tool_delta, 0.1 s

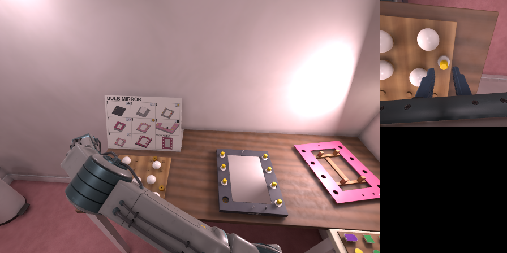R -383 705 438, -1 100 0, -99 -1 -10, 31. Base. Camera 782, 0 67 75, 100 0 0

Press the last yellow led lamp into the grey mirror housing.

R500500527 B500500500
